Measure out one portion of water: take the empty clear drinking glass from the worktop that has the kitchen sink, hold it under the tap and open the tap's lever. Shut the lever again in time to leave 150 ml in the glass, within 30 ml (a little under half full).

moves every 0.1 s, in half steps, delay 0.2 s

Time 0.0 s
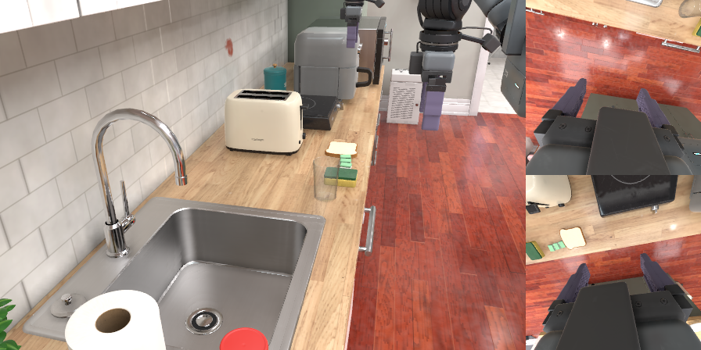C526 R576573662500600500527500596094e650503653 L575572454500600500527500596094e642494420

hold
R492506499499498506500 L497504503501502502500
R479514500502498514496 L492512506504504505500
R465522498504496523500 L488522510506506508500
R455526496504492530494 L483528514508506509500
R449528495505490535500 L480534517510508512500
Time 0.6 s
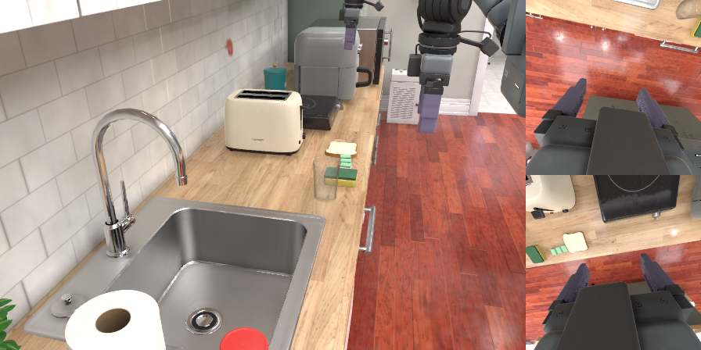C526 R572576662490599501525501597091e653506657 L573575455497600503529498596094e642497417

R446528495505490535500e525542542 L479538518512510514500
R445528494505490535500e518550540 L478538521513510513500
R444526492508490535496e515554537 L477538522513508513500
R445524491511490535500e513548531 L475540523512508514500
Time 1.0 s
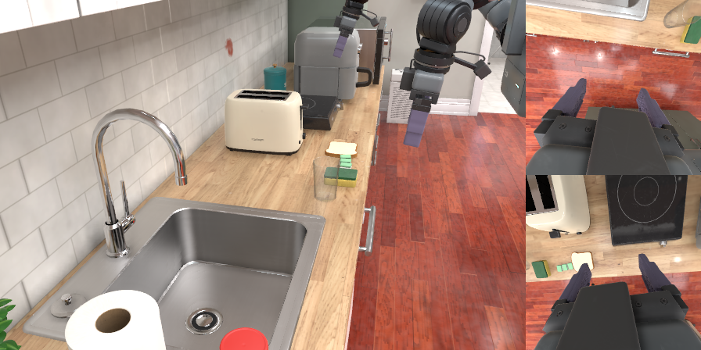C526 R560582660465594504517502599088e658514666 L569583459488599512536493593094e640506410

R448522491511492535500 L476540525513510515500
R450522490510494534500 L476540528513510515500
R453520487513496534495e507544520 L475540529513508515500
R459518488514498535500e505546519 L473540530512508514500
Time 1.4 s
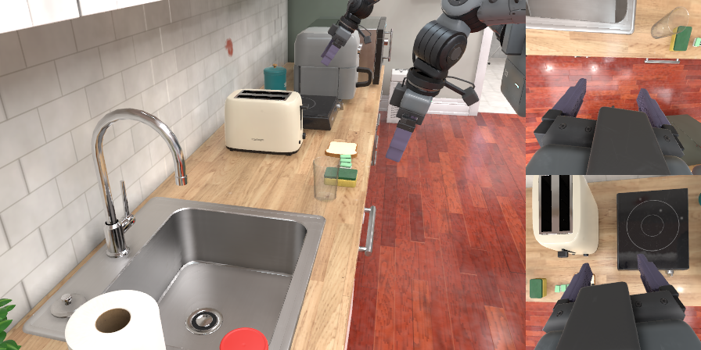C526 R548588658442581508511498599084e660523671 L563592465479595522544489589094e638516404

R461518488513502534497 L476540533512510514500
R467516488514506533500 L477542535511508517500
R473514486516508531497 L475542536511508517500
R478514487514512530500 L477542538511508517500
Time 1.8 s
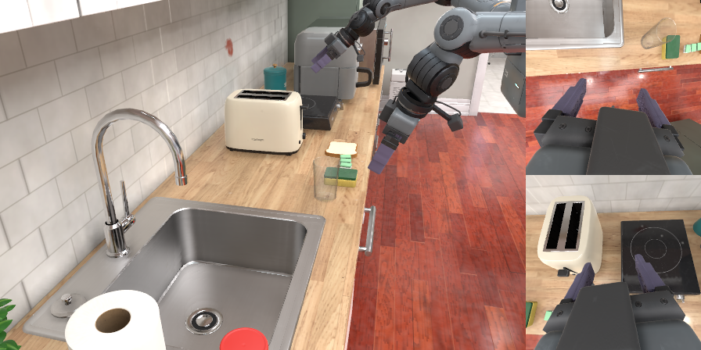C526 R540591656424563517514490599076e660531674 L558601472470590532551486585094e634527401

R483510486514514530496 L478540539511506517500
R486506480513516528500 L479540541511506517500
R491504476513518528495 L481540542511506517500
R490498469512520529500 L482540544510506518500
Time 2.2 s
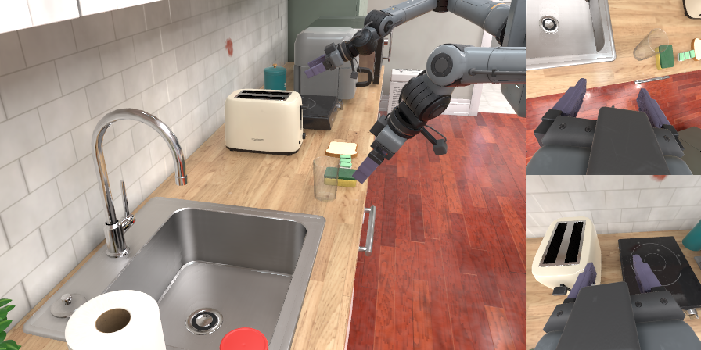C526 R536593652415543531527484595069e655536673 L553610481462582542557486581094e630538399

R492494462507520530493 L485538544510506518500
R491494445503518529500 L489538546510504518500
R488496429500518528492 L490536547510502518500
R488502429497516518500 L492530543508502516500
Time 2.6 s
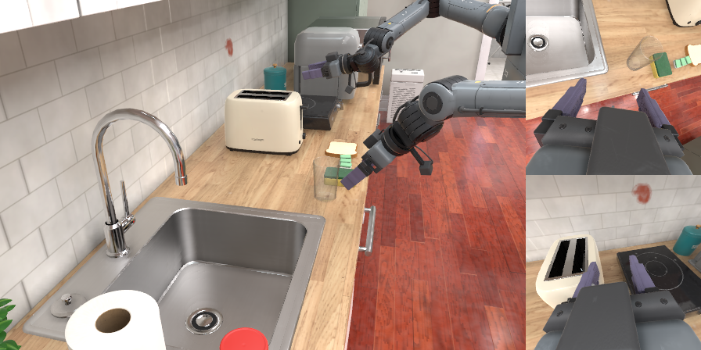C526 R534593643414521546544487589057e643541668 L549619491453573549562488577094e626550398

R492508447495516504500 L494524536506502513500
R498512463495516494500 L497520534505500512500
R499510474494512487496 L501522536506500513500
R501504489493508480500e513618481 L501522541504500515500
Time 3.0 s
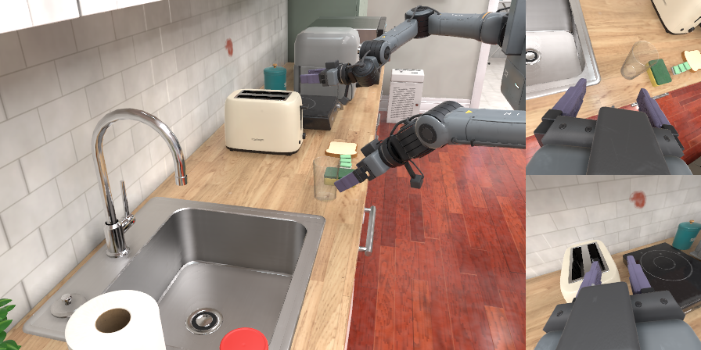C526 R532594630419518556556492583049e634563662 L548625499446565553564491576094e624563399

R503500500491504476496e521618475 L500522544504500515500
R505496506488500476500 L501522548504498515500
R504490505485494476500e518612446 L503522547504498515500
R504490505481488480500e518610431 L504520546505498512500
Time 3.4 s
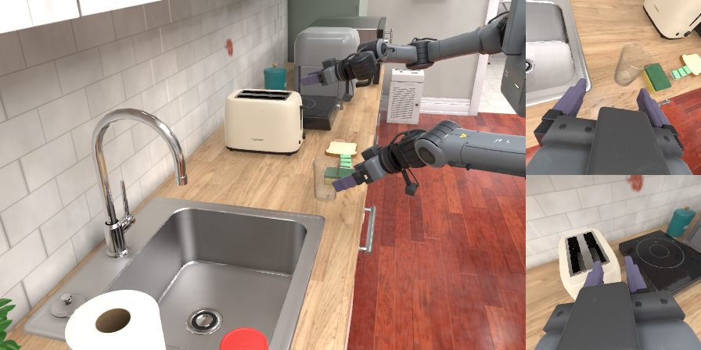C526 R533595629426537557557488582041e637590656 L548630509439557555565496576094e624577403

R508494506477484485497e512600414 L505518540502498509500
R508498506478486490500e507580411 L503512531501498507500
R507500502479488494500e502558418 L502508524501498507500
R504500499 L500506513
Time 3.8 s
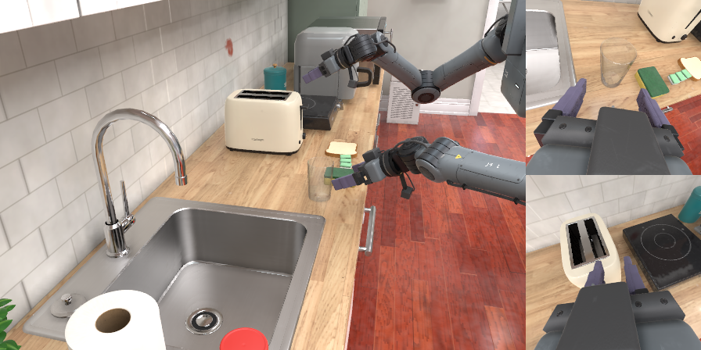C526 R534594631427555541546495589038e640612637 L549634518434551555564499577094e625591408

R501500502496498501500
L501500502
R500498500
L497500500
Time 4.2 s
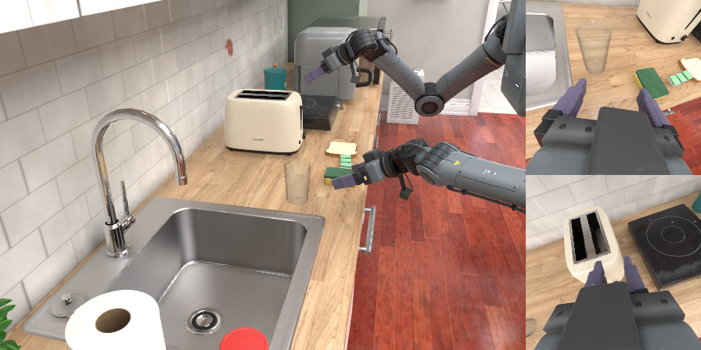C526 R535594631426558535543500590038e640616630 L549635520433550555564500577094e625594409

L482500500500496500500
L460500499500490500500
L438502500500486500500
L423502499500484500500
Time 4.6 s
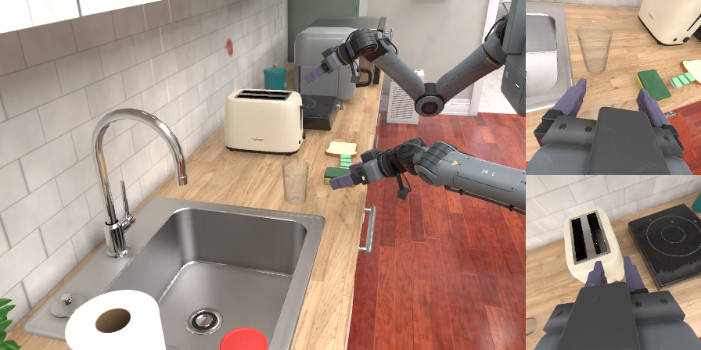C526 R535594631426557535543500590038e640616630 L545635520431550553561500579094e624596411

L433502498500486500500
L452502498500488500500
L475502498
hold
